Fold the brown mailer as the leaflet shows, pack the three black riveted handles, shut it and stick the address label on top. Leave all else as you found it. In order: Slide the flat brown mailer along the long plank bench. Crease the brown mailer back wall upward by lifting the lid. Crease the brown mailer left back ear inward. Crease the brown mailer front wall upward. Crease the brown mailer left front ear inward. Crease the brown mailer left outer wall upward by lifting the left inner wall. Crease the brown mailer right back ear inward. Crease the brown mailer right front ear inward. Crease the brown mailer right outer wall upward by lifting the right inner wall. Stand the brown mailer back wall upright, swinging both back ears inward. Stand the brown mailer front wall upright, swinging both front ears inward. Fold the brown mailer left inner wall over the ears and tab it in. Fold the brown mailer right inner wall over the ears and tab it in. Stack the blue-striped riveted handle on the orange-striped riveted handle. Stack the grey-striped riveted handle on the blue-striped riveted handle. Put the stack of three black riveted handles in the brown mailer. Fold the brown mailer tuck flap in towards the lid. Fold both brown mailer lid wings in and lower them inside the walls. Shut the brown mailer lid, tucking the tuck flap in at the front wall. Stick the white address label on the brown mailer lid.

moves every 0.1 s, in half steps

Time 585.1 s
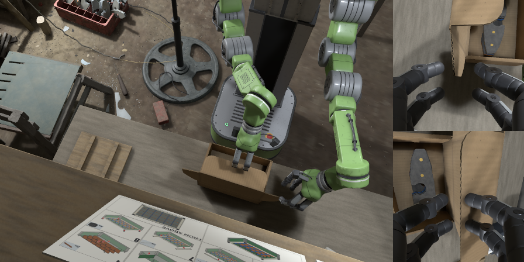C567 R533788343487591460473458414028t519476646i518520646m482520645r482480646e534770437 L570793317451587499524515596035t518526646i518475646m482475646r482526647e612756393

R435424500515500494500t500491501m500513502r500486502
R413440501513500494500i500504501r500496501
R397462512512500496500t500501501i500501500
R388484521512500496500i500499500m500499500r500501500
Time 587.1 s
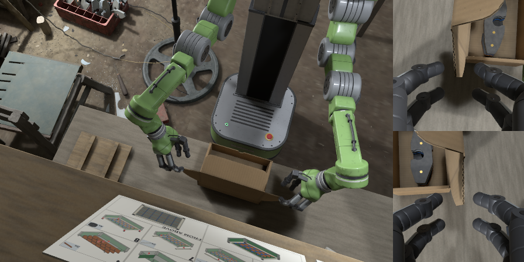C567 R483793346538587468462483409036t519474647i518526647m482526647r482474647e496756432 L569793317451587499524515596035t518526646i518475646m482475646r482526647e612756393

R511520494502500500500t500502500i500497500m500498500r500503500 L488522502502500500500t500498500i500501500m500502500r500498500
R520544485504500499500t500505500i500494500m500495500r500506500 L475544498504500497500t500495500i500504500m500505500r500495500
R523554480504502499500 L467554497504500497500
R521550480504502499500t500505500i500494500m500495500r500506500 L469548497502500500500t500495500i500504500m500505500r500495500
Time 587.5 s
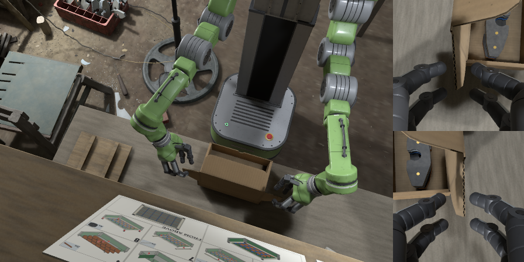C567 R487802343539587470461486409027t519478647i518521647m482522647r482479647e497759430 L564802317452588501525513596027t518521646i518478646m482479646r482522647e609759392

R519536489t500505500i500494500m500495500r500506500 L480536501502500500500t500496500i500504500m500505500r500495500
R514522496t500505500i500494500m500495500r500506500 L488520502t500496500i500504500m500505500r500495500
R506508501500500500500t500505500i500494500m500495500r500506500 L495506505t500496500i500504500m500505500r500495500
Rt500505500i500494500m500495500r500506500 Lt500496500i500504500m500505500r500495500
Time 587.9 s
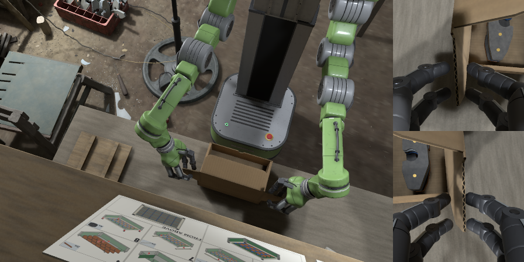C567 R489806341539587471461487409014t519484647i518514647m482516647r482486647e499761429 L562806317452588502525512596018t518516646i518482646m482484647r482516647e608761391

Rt500505500i500494500m500495500r500506500 Lt500496500i500504500m500505500r500495500
R503500504498504498500t500505500i500493499m500495500r500506499 L501500504500496500500t500496500i500504500m500505500r500495500
R508500515495522497500t500505500i500493499m500495500r500506499e512542526 L504502516499480504500t500496500i500504500m500505500r500495500e500500500
R515502530495540495500t500505500m500495500r500506500 L507502531497460509500t500496500i500504500m500505500r500495500
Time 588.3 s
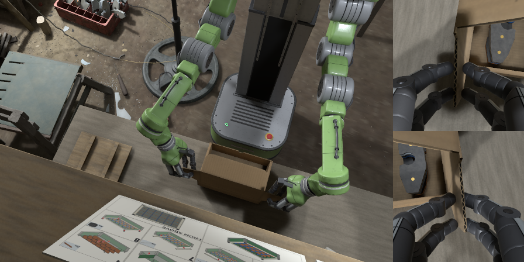C567 R489807342537586466452486413001t519490647i518508647m482511647r482492646e500765431 L562807318451587497516512598009t518511646i518487646m482490647r482511647e608761393

R518500540493550493500t500505500i500499500m500495500 L509500543496448511500t500496500i500504500m500505500r500495500
R521500541491552491500t500502499i500496498m500496498r500502499 L507498545498448512500t500496500i500504500m500501500r500495500
R522502535490552489500t500507497i500489495m500488495r500507496 L504502540500450514500t500495500i500504500r500495500
R522506525490550485500t500511494i500483491m500481491r500514492 L499508535500450516500t500501500i500504501m500501499
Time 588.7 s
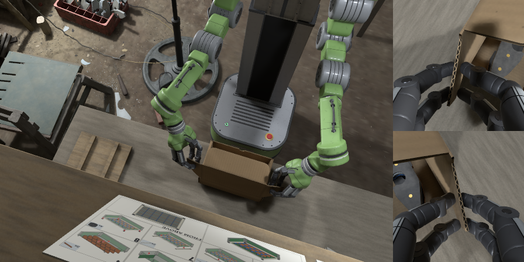C567 R493807350526582448423486438000t519490647i518506646m482511647r482496646e508777447 L563807325448582476477514596001t518508647i518491646m482487648r482505647e612771412

R523506519489548483500t500514493i500482491m500480490r500515492 L495510531501450520500i500504501
R525506518487548484500i500484491r500513493 L493510531501452522500t500496498i500504498m500510496r500495498
R527508518485548482500i500484492r500512494 L491510532499454522500t500490496i500510494m500517493r500489494
R529508516483548480500 L489510532498454525500t500485494i500516491m500524490r500484491
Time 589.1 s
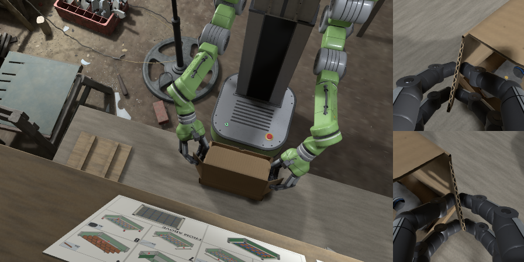C567 R497808353515574434405491469000t518491647i518505646m482510646r482497644e516785460 L562808331448574457444508582000t518507646i518492646m482488647r482502646e614778428

R528508514481548481500 L486510528496454527500i500517491m500523490r500484491
R528508510479546481500 L484510527496454527500
R527508506477546481500 L481508523494454527500
R527506502475546484500 L479508521492454526500
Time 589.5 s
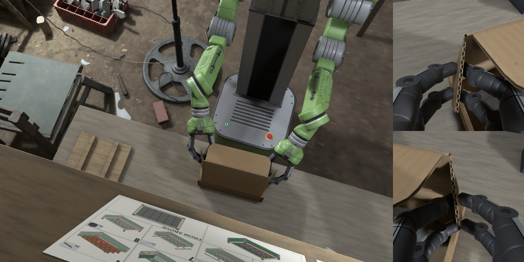C567 R502810355499563422400502503000t518492646i518506647m482509646r482496645e523790473 L559809335453563438419497559000t518506646i518492646m482489647r482502645e617783443

R529506502475546484500i500482490m500482492 L477508520492454526500
R529506504474544486500 L477510522488456528500
R526516510463530494500 L486520525476470528500
R521526519452514501500 L496532529462486526500
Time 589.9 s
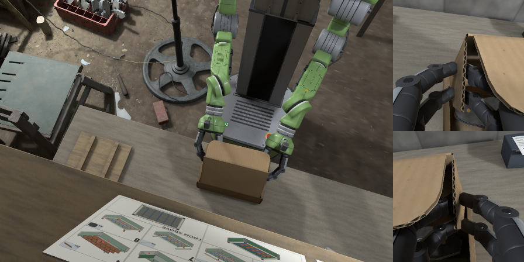C567 R506812356481546413405512527000t519493646i518507647m482509645r482495645e527795484 L557811338461546420408486537000t518506646i518492646m482490647r482503646e620787453

R516534526447504510500 L503540530453496523500m500519491
R512534526448500514500i500479489m500484493 L505540530450502520500
R509528519460498514500 L506536523461504512500
R508520511473496510500 L502528514473504506500
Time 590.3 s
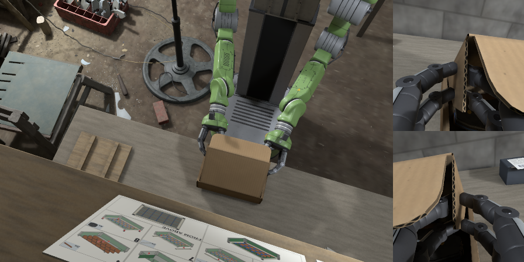C567 R508818360478517404404512524000t519493646i518507647m482508645r482495645e529804497 L558817343457517411410487541000t518506646i518492646m482490646r482503646e626798463

R503514506479496509500 L503522508480504503500
R501512506483496509500 L501520508482504503500i500516492m500519492
R501512506483496511500 L503522508484502502500
R503512506483498511500 L503520508484502502500
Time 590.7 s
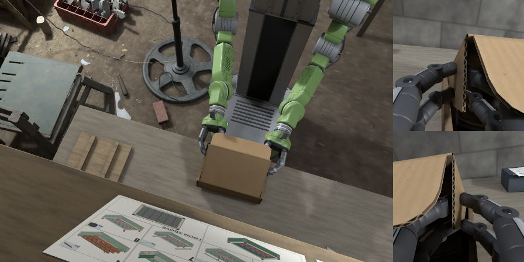C567 R508821362480505402403509521000t519493646i518507647m482508645r482494646e529811499 L559820345456505411411490544000t518506646i518492646m482490647r482503646e628809465

R503508504487498508500 L501516506486504502500r500482490
R502500500493498505500 L501508504
R502496498496498503500 L500504502
hold
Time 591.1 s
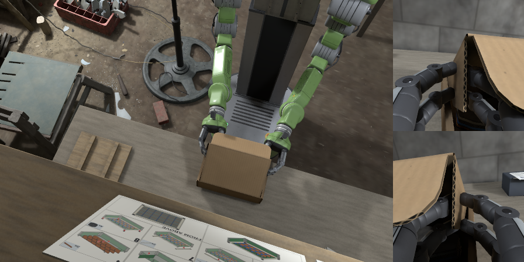C567 R509822362481500402402508519000t519494646i518508647m482508645r482494646e529816500 L559821345454501411411491545000t518505646i518491646m482490647r482503646e628815466

hold
Rt500506497i500488494m500492497r500508497
Rt500501500i500499500m500499500r500501500
Rt500499500i500501500m500501500r500499500 L500504500500500498500
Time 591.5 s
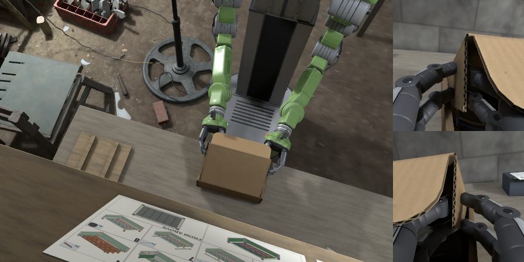C567 R509822362481500402402508519000t519493646i518510648m482509646r482493646e529816500 L559821345454501411411491546000t518506646i518492646m482490647r482503646e628815466

Rt500498500i500501500m500501500r500499500 Lt500488493i500518491m500518492
Rt500497499i500501499m500501499r500498499
Rt500497500i500500499m500502500r500497500
Rt500492500i500507498m500508499r500491500
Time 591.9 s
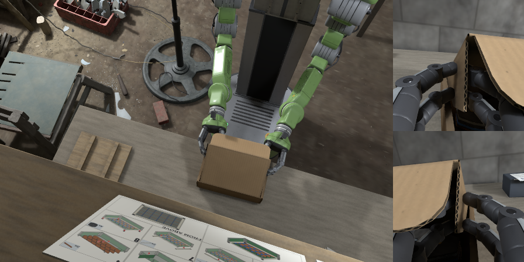C567 R509822362481500402402508519007t519490646i518513648m482512646r482491646e529817500 L559821345454501411411491545000t518506646i518492646m482490647r482503646e628814466

Rt500487501i500514498m500516500r500486501
Rt500483501i500520498m500523500r500482501
Rt500486500i500514499m500522499r500485500
Rt500492500i500507500m500509500 Li500516492m500518493
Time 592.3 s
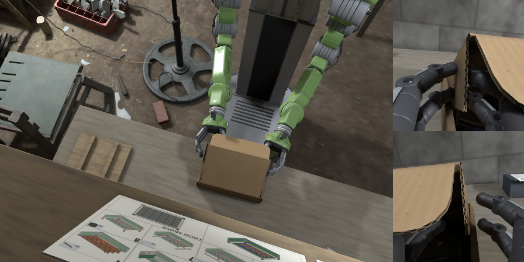C567 R509822362481500402402508519042t519472646i518530646m482535646r482473647e529817500 L559822345454501411411491545000t518506646i518492646m482490647r482503646e628814466

Ri500501501m500498501
Ri500499501m500493501r500498500
hold
R502498516
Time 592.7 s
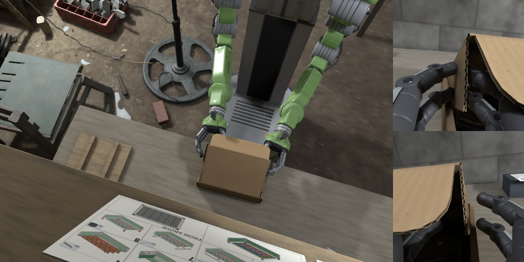C567 R509822362481500402402508519043t519471647i518530647m482530647r482471646e529817500 L559822345455502411411491545000t518506646i518492646m482490647r482503646e628815466

R507496543 Lr500481489
R505496560504502501500
R499492557510504502500
R493492546515506504500e504466540
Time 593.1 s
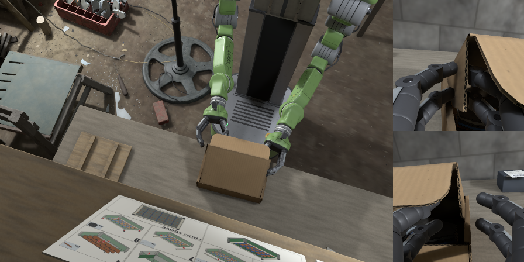C567 R509821373479505402402506521043t519471647i518530647m482530647r482471646e530813509 L559822345454502411411492545000t518506646i518492646m482490647r482503646e628815466

R484490541523508506500e505466532
R471486535536510509500
R460484530548512511500
R455482523558514507500
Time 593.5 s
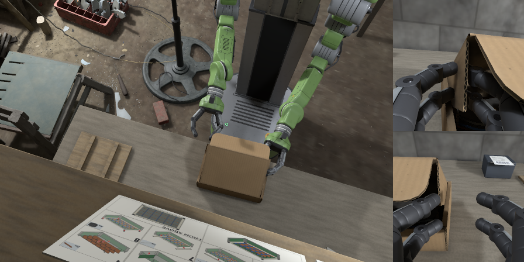C567 R503820380471530409404492528043t519471647i518530647m482530647r482471646e531806513 L559822345455502411411492545000t518506646i518492646m482489647r482503646e628814466

R453478513564512498500e498472438
R456476501569508485500
R458472488568504479500
R479458485558488495500
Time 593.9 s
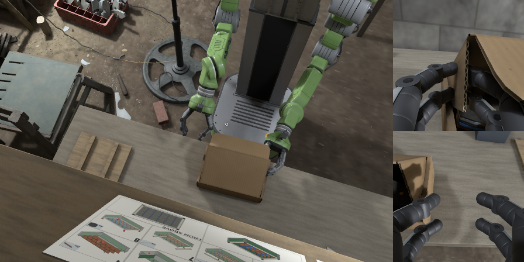C567 R494815379472569433405488527043t519471647i518530647m482530647r482471646e529800495 L559822345455502411411492545000t518506646i518492646m482489647r482503646e628814466

R506440485545464517500
R524432484535448531500
R528430484532444534500
R536434482530444534500
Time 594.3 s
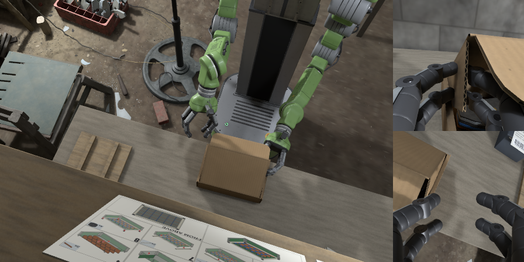C567 R498802376478580444407465486043t519471647i518530647m482530647r482471646e526793477 L558822345455502411411492545000t518506646i518492646m482489647r482503646e628814466

R545442479529442532500
R566460471526438526500e501468431
R589478462525436518500e507474430
R605490457525434514500e514470431 Lt500486492i500515493m500517493
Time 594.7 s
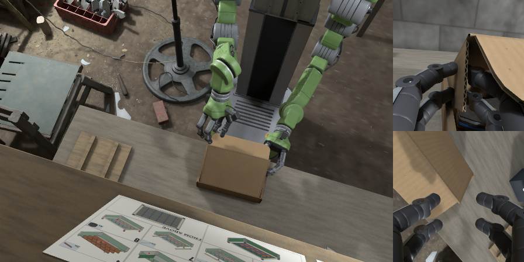C567 R514795369487587452431457441043t519471647i518530647m482530647r482471646e526786464 L558822345455502411411492545000t518506646i518492646m482489647r482503646e628814466

R611492456524434512500
R607502459524440512500
R597514463523450515500
R575530474517466518500
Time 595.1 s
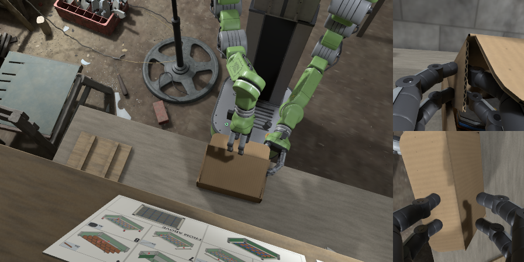C567 R535797360495593464465465413043t519471647i518530647m482530647r482471646e531778450 L558822345455502411411492545000t518506646i518492646m482489647r482503646e628814466

R550542486511486517500
R526536496504498512500
R508516501501500504500
hold
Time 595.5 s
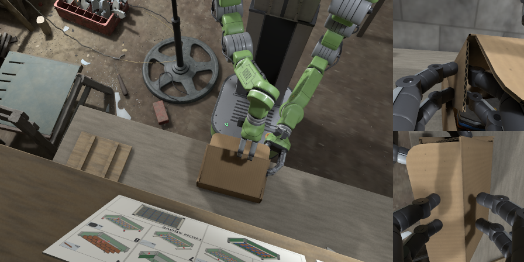C567 R540803359489594468471466411043t519471647i518530647m482530647r482471646e535779447 L559822345454502411411492545000t518506646i518492646m482489647r482503646e628814466

hold
hold
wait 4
Lt500490495i500509496m500511496r500487493
Lt500498499i500502499m500503499r500497498
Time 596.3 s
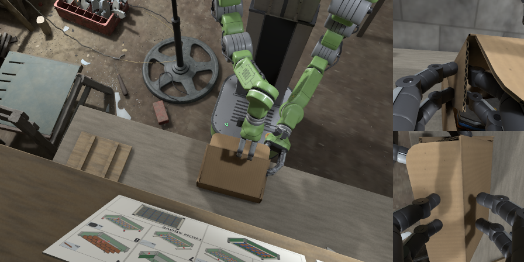C567 R540803359489594467471466411043t519471647i518530647m482530647r482471646e535779447 L559822345454502411411492545000t518506646i518492646m482489647r482503646e628814466

Lt500501500i500499500m500499500r500501500
Lt500501500i500499500m500499500r500501500
Lt500502500i500498500m500499500r500502500
R500498502 Lt500502500i500498500m500498500r500502500
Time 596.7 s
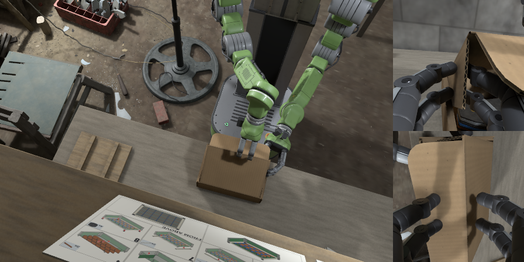C567 R540803359489594467471466411043t519471647i518530647m482530647r482471646e535779447 L559822345454501411411491545003t518509647i518490646m482487647r482505646e628814466

Lt500507499i500493500m500494499r500510500
Lt500512499i500488500m500488499r500515500
Rt500499500 Lt500515500i500485500m500486499r500518500
Li500489500m500491500
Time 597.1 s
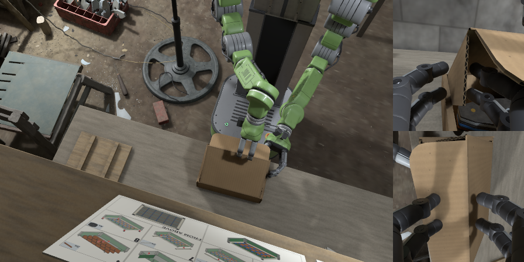C567 R540803359489594467471466411043t519471647i518530647m482530647r482471646e535779447 L559822345454501411411491545028t518522646i518478646m482475646r482520646e628814466

Lm500497500
hold
hold
hold
L504498510
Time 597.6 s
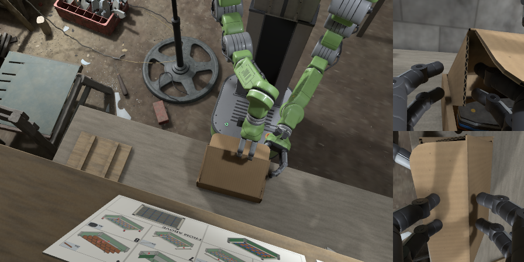C567 R540803359489594467471466411043t519470646i518530647m482530647r482471646e535779447 L559822345454501411411491545036t518526647i518474646m482474646r482525646e628814466

L515498534r500501500
L528496552500498498500
L534494547505496493500
Re500502500 L534490533510496486500e521466533
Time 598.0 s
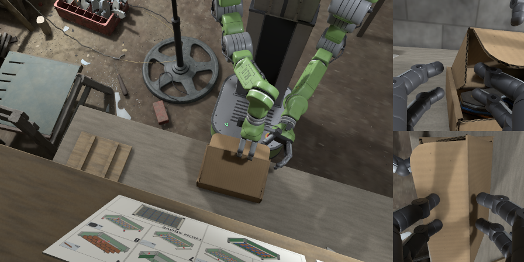C567 R540803359489594467471466411044t519470646i518530647m482530647r482471646e535779447 L565821353456505410410493544036t518526647i518474646m482474646r482526646e633812474

L534490525513494482500
L543488514522490472500
L551486502532484461500
R498498502 L551480492544484457500
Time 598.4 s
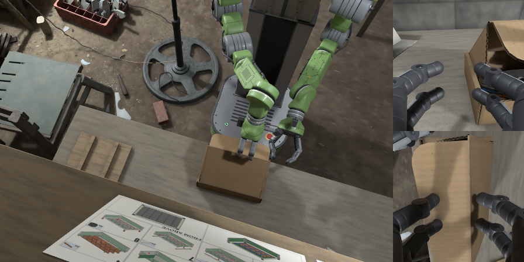C567 R540803359489594467471466411044t519470646i518530647m482530647r482471646e535779447 L574820355467530410407507536036t518526647i518474646m482474646r482526646e635803478

Rt500501500 L546474481555488463500
L533474466566492471500
L521476452571496477500
L506478436568498483500
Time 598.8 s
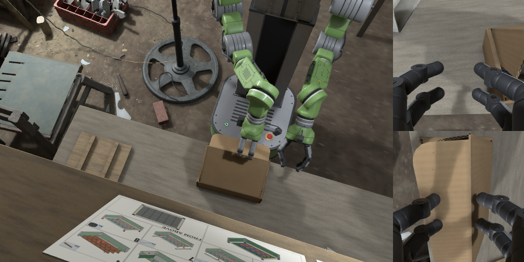C567 R540802359489594467471466411043t519471646i518530647m482530647r482471646e535779447 L581816348481572433407509536036t518526647i518474646m482474646r482526646e623798460

Rt500499500 L489484419559502491500
L479490406550504494500
L473500403540508500500
L464508400533512507500
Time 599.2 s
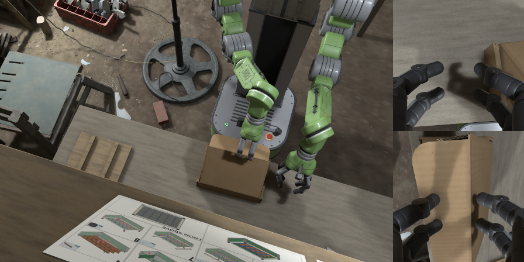C567 R540803359489594467471466411043t519470646i518530647m482530647r482470646e535779447 L576816328481590462409498541036t518526647i518474646m482474646r482526646e611785426

L456514398525514514500
L451520394515518520500
L442528402510520525500
L428540426510520527500
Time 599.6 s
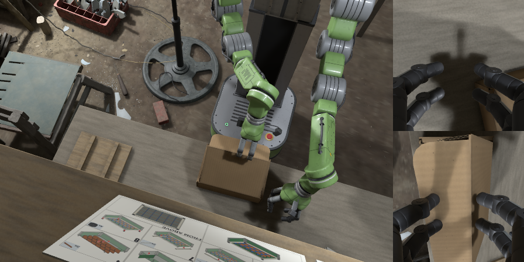C567 R540803359489594467471466411044t519470646i518530647m482530647r482470646e535779447 L564820307463590477417479552036t518526647i518474646m482474646r482526646e607772399

L413548459510518525500
L407554500510516523500e471488458
Rt500501500e499502494 L407554529509514519500e471508482
L418548545506510513500
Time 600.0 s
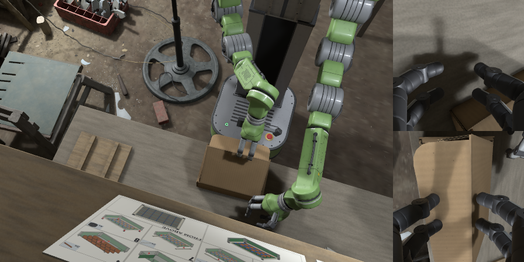C567 R540803359489594467471466411043t519470646i518530647m482530647r482470646e535779447 L545830307449585490427463558036t518526647i518474646m482474646r482526646e601768388

L432534545504506510500
L448524544
L459514539500502502500
L478508526
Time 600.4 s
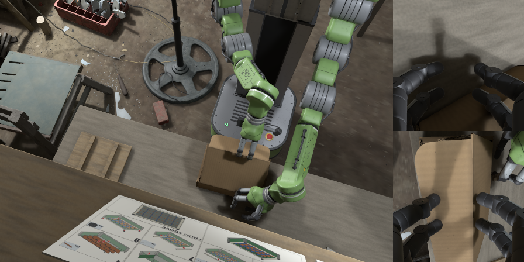C567 R540802359489594467471466411043t519471646i518530647m482530647r482470646e535779447 L535834315446584492430460559036t518526647i518474646m482474646r482526646e597772392

hold
hold
hold
Rt500499500
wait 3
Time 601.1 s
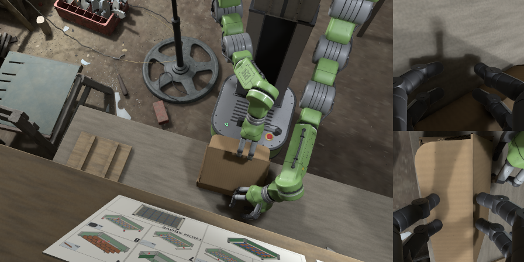C567 R540803359489594467471466411044t519470646i518530647m482530647r482470646e535779447 L535834316446584492430460559036t518526647i518474646m482474646r482526646e597773393

R495514493488496504500
R491530483479492507500
R493540481475494508500
R498542484477496508500
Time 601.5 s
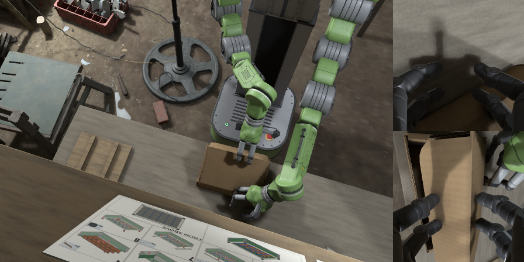C567 R539808355487588455476453415044t519470646i518530647m482530647r482470646e535786450 L535834316446584492430460559036t518526647i518474646m482474646r482526646e597773393

R502544498477498508500r500501501
R504544512475500506500
R505546521475500506500
R506542523477500508500t500501500
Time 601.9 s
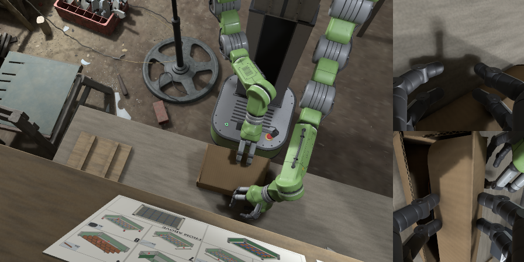C567 R540817357483579441479438424045t519470646i518530647m482530647r482470647e534796461 L535834316446584492430460559036t518526647i518474646m482474646r482526646e597773392

R506538523496500503500
R505532519519500495500i500498500
R504520514539500488500m500497500
R504512510548500484500
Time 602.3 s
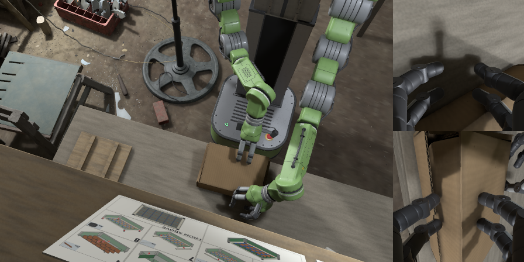C567 R541822361487588454476452416045t519471646i518531647m482531647r482470647e534796462 L535834316446584492430460559036t518526647i518474646m482474646r482526646e597772392

R503508506552500484500i500496499
R501512506552500486500m500497499
R501518506550500486500m500497499r500500499
R501524506545500487500m500496499
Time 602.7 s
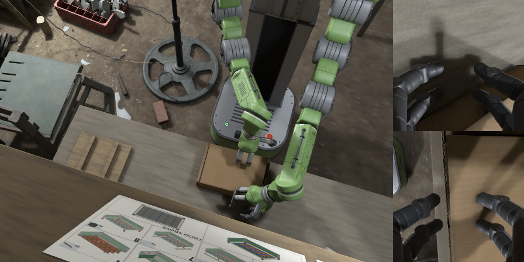C567 R541826362496599488473488405043t519471646i518530646m482530646r482471647e534784446 L535835315446584492430460559036t518526647i518474646m482474646r482526646e597773393

R499518506527500492500i500497500m500497500
hold
hold
R501502504
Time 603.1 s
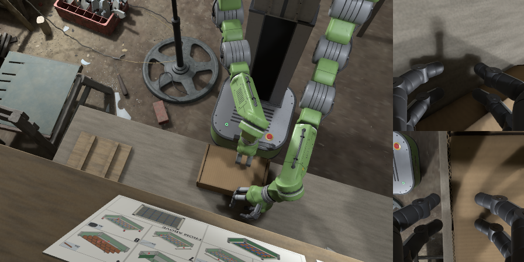C567 R541827363499600496473496404041t519471646i518527646m482528646r482471646e533780441 L535834316446584492430460559036t518526647i518474646m482474646r482526646e597773393

R499494504498500500500t500502500i500497500m500497500r500502500 L502490502t500497500i500502500m500502500r500498500
R487458510486500502500t500505500i500495500m500495500r500504500 L515458490t500495500i500505500m500504500r500496500
R468420515474498504500i500496500 L529420481498500498500t500495500m500504500
R435418514469488495500t500504500m500497500r500504500 L542400494493506495500t500495500i500505500m500504500r500496500
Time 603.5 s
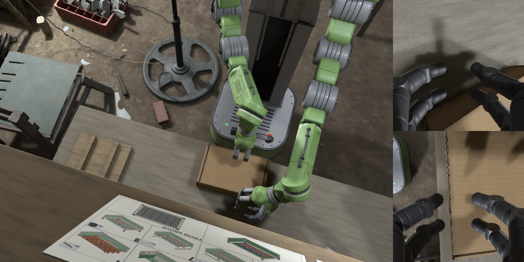C567 R537817364498599484474484405032t519475646i518523646m482524646r482474646e532780446 L539824313446584491430462560027t518521647i518478646m482478646r482523646e598769392

R402438507471476482500i500497500m500497500r500503500 L551408518486516488500i500504500m500504500r500496500
R376460497475466471500t500506498i500491498m500491498r500509498e464506514 L563434555474530476500m500504500r500496500e522520553
R365476489475460468500t500501500i500499500m500499500r500501500e458496501 L572460586466540467500t500498499i500503499r500498499e523548585
R360488487469464470500i500502501m500502501 L577472603464544461500t500493498i500508498m500508498r500493498
